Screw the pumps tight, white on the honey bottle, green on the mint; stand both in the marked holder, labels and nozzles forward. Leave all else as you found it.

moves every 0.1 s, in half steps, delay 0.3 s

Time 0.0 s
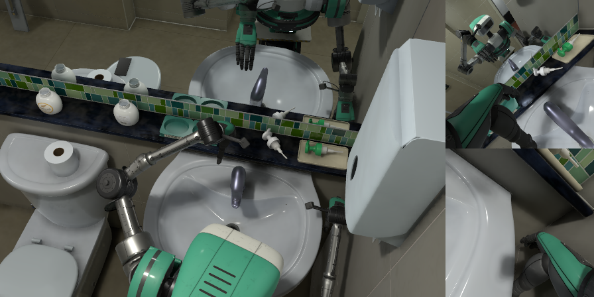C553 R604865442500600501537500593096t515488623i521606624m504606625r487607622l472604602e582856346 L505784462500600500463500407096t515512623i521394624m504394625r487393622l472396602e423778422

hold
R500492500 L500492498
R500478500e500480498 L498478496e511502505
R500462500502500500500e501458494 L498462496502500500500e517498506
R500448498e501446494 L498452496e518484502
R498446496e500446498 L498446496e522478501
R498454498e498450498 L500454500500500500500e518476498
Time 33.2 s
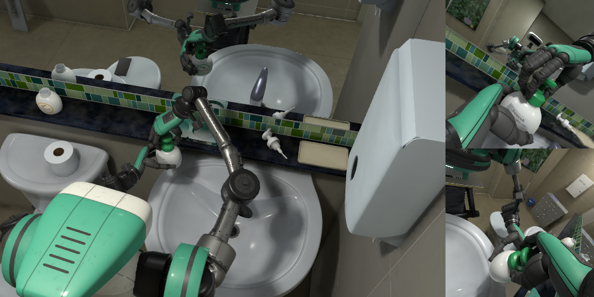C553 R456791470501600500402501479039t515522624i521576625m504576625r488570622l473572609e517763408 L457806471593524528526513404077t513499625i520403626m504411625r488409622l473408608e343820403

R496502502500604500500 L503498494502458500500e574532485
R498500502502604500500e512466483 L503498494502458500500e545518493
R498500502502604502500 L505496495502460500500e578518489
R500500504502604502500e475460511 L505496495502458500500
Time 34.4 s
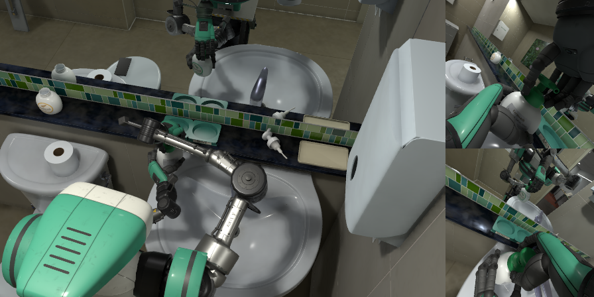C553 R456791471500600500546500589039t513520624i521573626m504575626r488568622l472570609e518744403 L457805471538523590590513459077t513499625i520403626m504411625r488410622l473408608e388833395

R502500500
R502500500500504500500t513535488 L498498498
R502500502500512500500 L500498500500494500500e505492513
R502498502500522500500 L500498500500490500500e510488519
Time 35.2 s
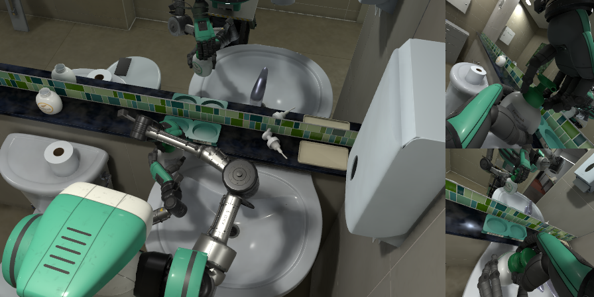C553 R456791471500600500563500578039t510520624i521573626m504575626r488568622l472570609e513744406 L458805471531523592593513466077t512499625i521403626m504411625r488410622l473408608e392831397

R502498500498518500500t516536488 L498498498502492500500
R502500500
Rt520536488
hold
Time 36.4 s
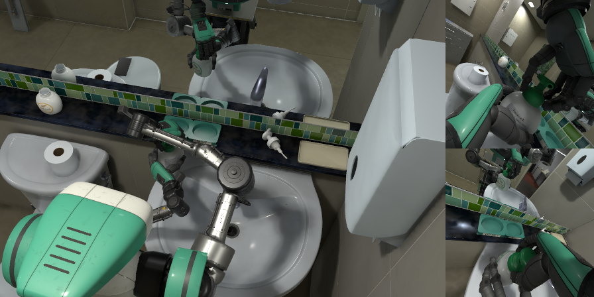C553 R456791471500600500568500574039t515520624i522573626m503574626r488568622l472570609e511743406 L457805471529524593594512468077t513499625i520403626m504411625r488410622l473408608e391829401

hold
L500500498t503470498i500511502m500508499l500499500
R500500500500502500500 Lt501490501i500504501m500503500r500501500
L500498496500498500500t500501500i500499500m500499500r500499500
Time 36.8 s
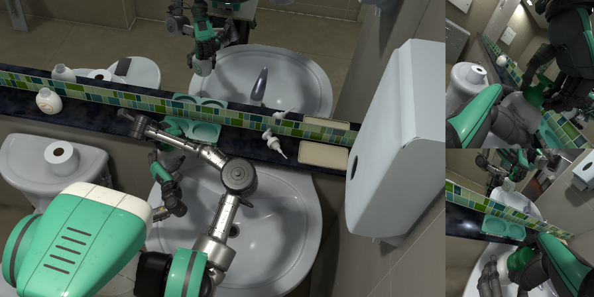C553 R456791471500600500563500578039t518520624i521573626m503574625r488568622l472570609e513743406 L457805471531523592593512466077t514499625i520403626m504411625r487410622l473408608e390830401

Lt500501500m500499500r500498500l500499500
R500498500500502500500t510535488 L500500498500500502500t501500500i500499500m500498499r500498500l500498499
R500498500502500502500t506534488i499479494 Lt501499501m500499500r500497500l500498499
R498498498502502504500t503533489 Lt501502501i500499500m501495500r500493500l500494497
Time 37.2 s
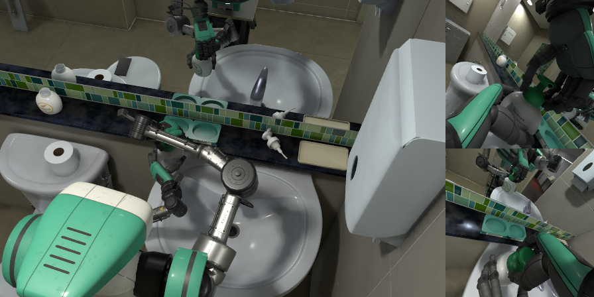C553 R456791471500600500563500578039t519520624i521574626m503574625r488568622l472570609e513743406 L457805471531523592593511466082t513502624i521401626m503410626r487410622l473408608e390830401

R498496498503502506500 L501500494t501506499i500499499m501485499r500488500l500490496
R500496498505502507500t500533489 L499498488t502507498i500498499m501485499
R500496498505502507500 L497496477t501506498i500498499m500492499r500493500
R498496498503498506500t498533489 L492494469t500502499i501496499r500496500l498494497
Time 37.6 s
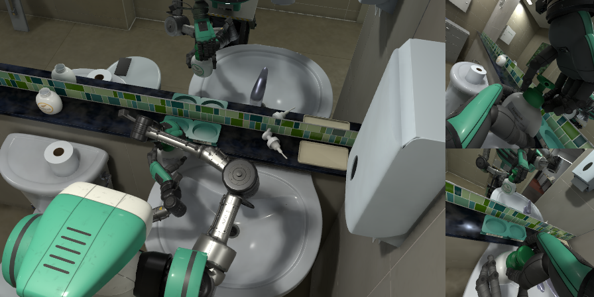C553 R456792471499600502563499578038t524521624i520575626m503573625r488568622l472570609e514744405 L457805471532523592593512465090t514506624i521397625m503405626r487406622l473408608e390830401

R498496500502480504500 L484492464500506502500m500502501
R498498500500460502500t497530491i500480495m502491498 L480492465502516502500
R500498498500434502500t495523494i500484496m502492498e556512470 L482494482502528504500i500499499
R500498498500412500500t495524493i500483496 L484498500501534506500
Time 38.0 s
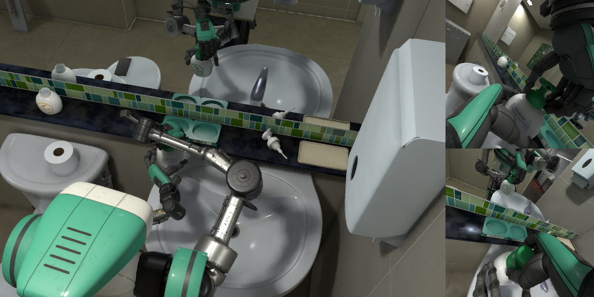C553 R456791471495600505562499578038t524521624i519575626m503573625r488568622l472570609e517744404 L456804467531523592593512465096t515513623i521397625m504392625r487394622l473400604e389831399

R500496498500404500500t497529491i500481495m501490497 L487500509501538506500e414492510
R500498498500402502500t499532489i500480495m501489496 L487500511502540504500i500497499e410484512
R502498498500400502500t499534489i500479495m501488496 L487498511502538504500e412478510
R502498498500400502500 L486498513501538506500
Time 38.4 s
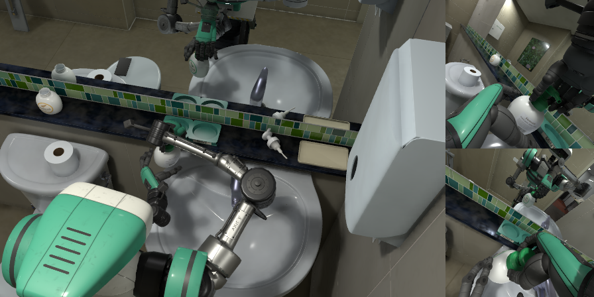C553 R456791471493600501520500598039t520520624i520575625m504574626r488568622l472570609e527748399 L453803463547524585585515449096t515512622i521397625m504394626r487393622l472396602e376832398

R502496500500402502500 L488496513501540506500
R500498500500402502500 L490498515501540506500
R500498500500400502500 L490496515501538506500
R500498500500404502500 L492498517502536504500
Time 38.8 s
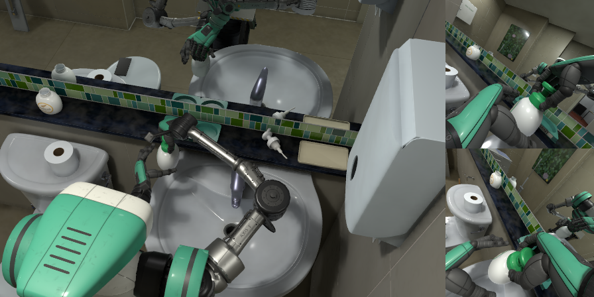C553 R456791470494600495448501586039t518521624i520575625m504574626r488568622l472570609e534756395 L451803465569525568565519427096t515512622i521396625m504394626r487393622l472396602e357828401

R498498498502422502500e447506536 L504502517502530504500e456458515
R498498498502446500500 L516504518502522502500e484474520
R502496498500472500500 L526508515500512502500
Rt499530490i500481495 L531510512
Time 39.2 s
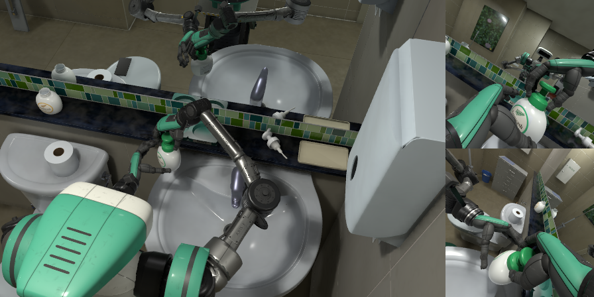C553 R457791470498600492404500529039t517521624i520575625m504575626r488568622l472570609e526763402 L450803467584528546540522411096t515512622i521395625m504394626r487393622l472396602e341819403

Rt499527492i500483496m501489497 L529506511
Rt499523494i500485497m501490497 L523508509
L512504503
hold
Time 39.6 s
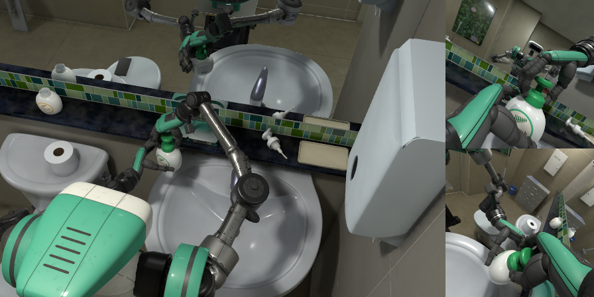C553 R456791470499600492400500504039t517521624i520575625m504575626r488568622l472570609e521763406 L455804470589529536530523407096t515512622i521395625m504394626r487393622l472396602e341816406

hold
hold
hold
hold
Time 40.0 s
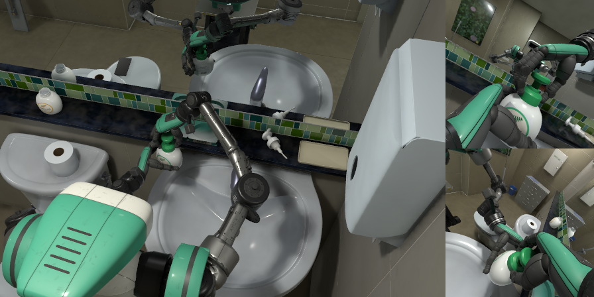C553 R456791470499600492400500504040t514520624i521574625m505575626r488568622l472570609e521763406 L458805472588529536530523408096t515513622i521395625m504394626r487393622l472396602e344818407

Rt503524494
R500496498
hold
hold
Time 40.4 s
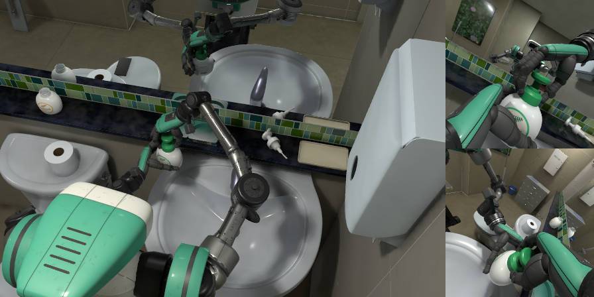C553 R457791470499600492400500504040t514520624i521574625m505575626r488568622l472570609e521763406 L458805472588529536531523408096t515513622i521395625m504394626r487393622l472396602e344818407

hold
hold
hold
hold
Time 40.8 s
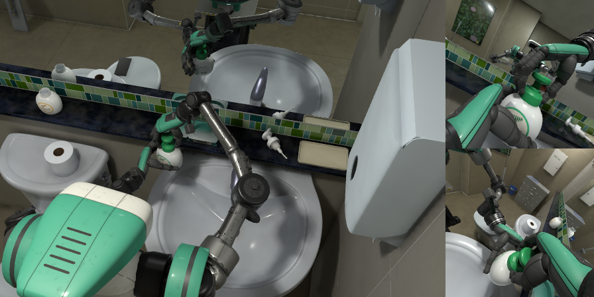C553 R457791470499600492400500504040t515520624i521574625m505575626r488568622l472570609e521763406 L458805472588529536531523408096t515513622i521395625m504394626r487393622l472396602e344818407

hold
hold
hold
hold
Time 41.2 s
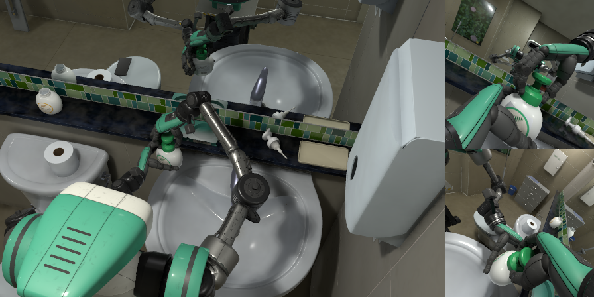C553 R457791470499600492400500504040t515520624i521574625m505575626r488568622l472570609e521763406 L458805472588529536531523408096t515513622i521395625m504394626r487393622l472396602e344818407

hold
L500498496496506500500
L501498494492512499500
L501498494492514501500
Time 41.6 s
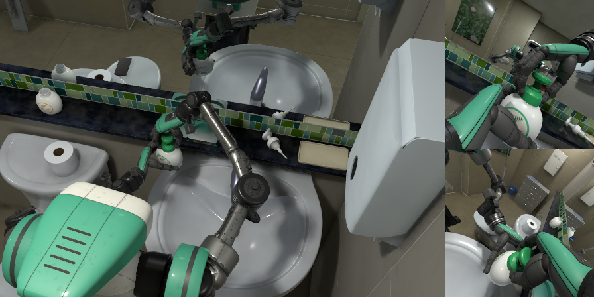C553 R457791470499600492400500504040t515520624i521574625m505575626r488568622l472570609e521763406 L458805472588529536531523408096t515513622i521395625m504394626r487393622l472396602e344818407

L501500494494512501500
L500500496496508500500
hold
L500498498500500500500
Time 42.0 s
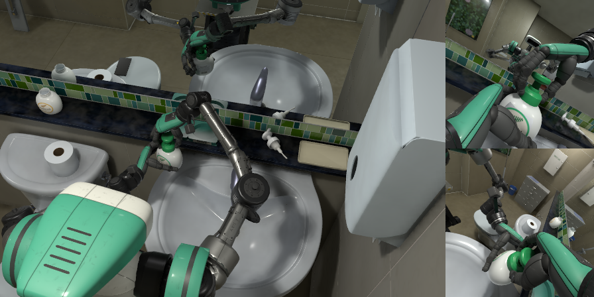C553 R457791470499600492400500504040t515520624i521574625m505575626r488568622l472570609e521763406 L459805471591531529524519405096t515513622i521395625m504394626r487393622l472396602e342815408

hold
Li500498499
L500500500
hold
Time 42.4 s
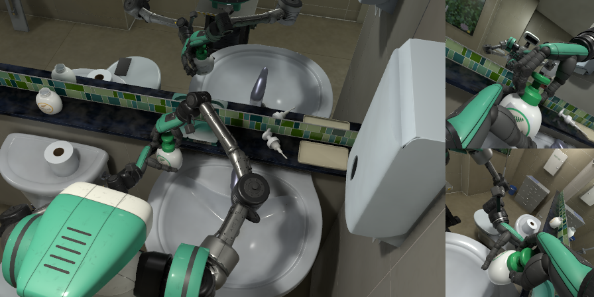C553 R457791470499600492400500504040t516520624i521574625m505575626r488568622l472570609e521763406 L459805470592531525521517404096t515513622i521395624m504394626r487393622l472396602e341814409

Rt503524494
Lt500489502i500499500m500504500r500504500l500503502
Lt500488502m500505500r500505500
Lt500492502l501504502
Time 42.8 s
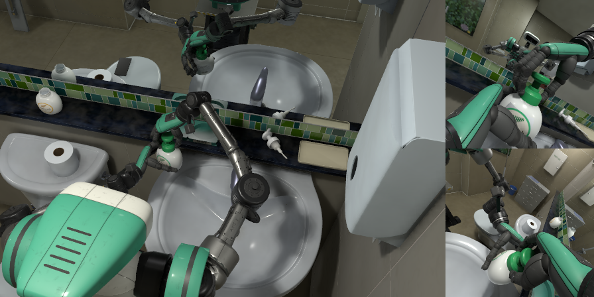C553 R457791470499600492400500504040t516520624i521574625m505575626r488568622l472570609e521763406 L459805470591531526521517404096t515513622i521396625m504394626r487393622l472396602e341814409

Lt500499501m500504500r500504500l501504502
Lm500504500r500504500
Lm500504500r500504500
Lt501499500m500504500r500504500l500503501
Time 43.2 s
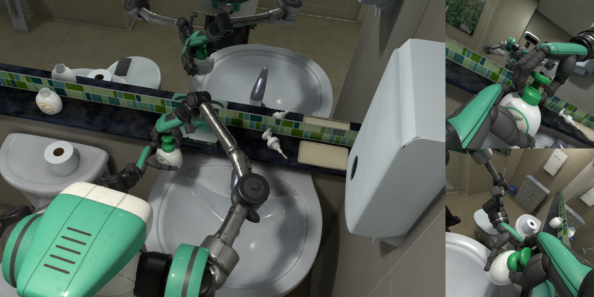C553 R457791470499600492400500504040t517520624i521574625m505575626r488568622l472570609e521763406 L459805470592531525521517404094t514505624i521394624m504398626r487398622l472399604e341814409

Lt501500500m500504500r500504500l500503501
Lm500504500r500504500
Lm500504500r500504500l500503501
Lm500504500r500504500l500507503
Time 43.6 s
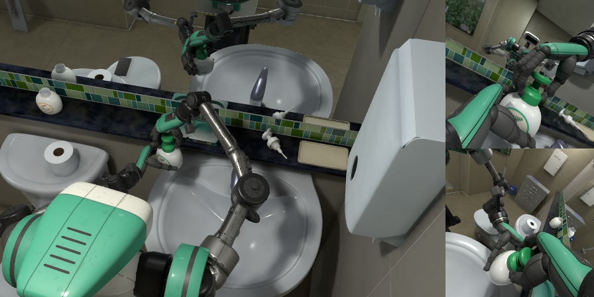C553 R457791470499600492400500504040t517520624i521574625m505575626r488568622l472570609e521763406 L459805470591531525521517404093t514507624i521394624m504403626r487403622l473403606e341814409

Lm500505500r500504500l500512502
Lm500505500r500504500
Lm500505500r500504500l500505500
Lm500505500r500505500l500505500
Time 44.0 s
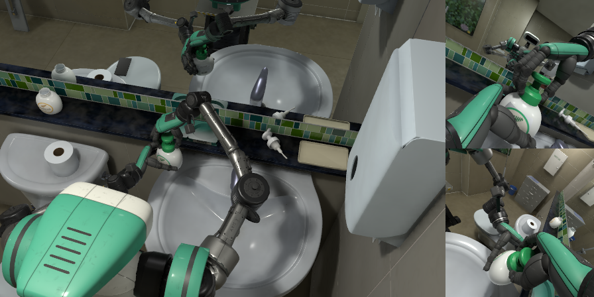C553 R457791470499600492400500504040t517520624i521574625m505575626r488568622l472570609e521763406 L459805470591531526521517404091t515507624i521395624m504408626r487408622l472407608e341814409

Rt501524494 Lm500505500r500505500l500506500
Lt500487502i500508502m500502499r500497500l500491499
Lt500472503i499515504m500505499l500487499
Lt501459500i499521504m500509498l500490499
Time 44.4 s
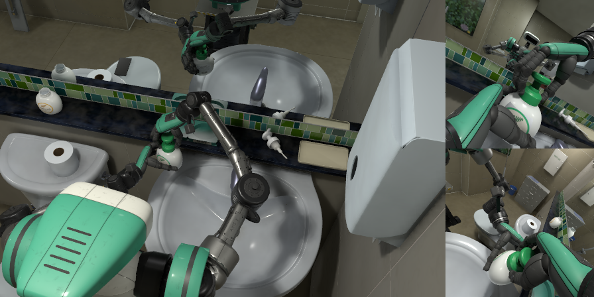C553 R457791470499600492400500504040t517520624i521574625m505575626r488568622l472570609e521763406 L459805470591531526521517404089t515508624i521395624m504413626r487413622l473418609e341814409

Li499518503m500512498
hold
Li499515502
Rt502528492i499484496m500489497 Li499513502
